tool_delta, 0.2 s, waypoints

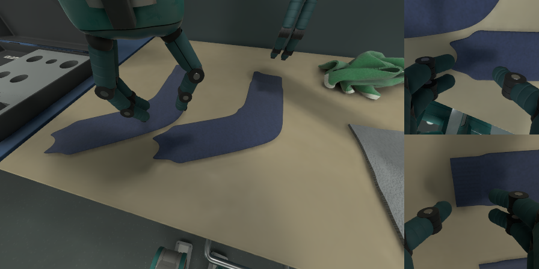R 184 133 349, 0 100 1, -34 1 -94, 38, tips 0 -29 146, 12 25 147, -12 25 147. L -61 132 151, -1 100 0, 98 1 21, 38, tips 0 30 146, 12 -25 147, -12 -25 147. Base. Head 15 54. Camera 373, 0 81 59, 100 0 0

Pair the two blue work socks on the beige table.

R500500500500500500495t500503500i500499500m500499500 L487507506500499497494t500495500i500501500m500501500 E500500
